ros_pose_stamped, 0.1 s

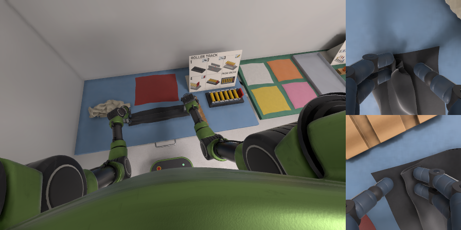R 564 -187 822, 0 0 -100, -98 19 0, 26, tips 0 -22 146, 12 21 147, -12 21 147. L 529 272 822, 0 0 -100, 97 -23 0, 26, tips 0 22 146, 12 -21 146, -12 -21 147. Base. Head -9 66. Camera 93 -9 1764, 40 -6 -91, -15 -99 0
right_pose: {position: {x: 0.5637, y: -0.1872, z: 0.8220}, orientation: {x: 0.636, y: -0.772, z: -0.001, w: 0.001}}
right_gripper: {position: 0.0257}
right_thumb: {thumb_x: 0.0000, thumb_y: -0.0218, thumb_z: 0.1456}
right_index: {index_x: 0.0115, index_y: 0.0211, index_z: 0.1468}
right_middle: {middle_x: -0.0115, middle_y: 0.0208, middle_z: 0.1467}
left_pose: {position: {x: 0.5293, y: 0.2717, z: 0.8225}, orientation: {x: 0.783, y: 0.622, z: 0.001, w: 0.000}}
left_gripper: {position: 0.0259}
left_thumb: {thumb_x: 0.0000, thumb_y: 0.0221, thumb_z: 0.1455}
left_index: {index_x: 0.0115, index_y: -0.0205, index_z: 0.1465}
left_middle: {middle_x: -0.0115, middle_y: -0.0212, middle_z: 0.1468}
base: {forward: 0.0000, left: 0.0000, turn_left: 0.000}
head: {pan: -0.149, tilt: 1.149}

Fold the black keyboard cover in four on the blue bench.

right_pose: {position: {x: 0.5747, y: -0.1875, z: 0.8212}, orientation: {x: 0.636, y: -0.772, z: 0.000, w: 0.001}}
right_gripper: {position: 0.0258}
right_thumb: {thumb_x: 0.0000, thumb_y: -0.0215, thumb_z: 0.1457}
right_index: {index_x: 0.0115, index_y: 0.0213, index_z: 0.1467}
right_middle: {middle_x: -0.0115, middle_y: 0.0211, middle_z: 0.1467}
left_pose: {position: {x: 0.5414, y: 0.2722, z: 0.8227}, orientation: {x: 0.783, y: 0.622, z: 0.001, w: 0.000}}
left_gripper: {position: 0.0260}
left_thumb: {thumb_x: 0.0000, thumb_y: 0.0218, thumb_z: 0.1456}
left_index: {index_x: 0.0115, index_y: -0.0206, index_z: 0.1464}
left_middle: {middle_x: -0.0115, middle_y: -0.0208, middle_z: 0.1467}
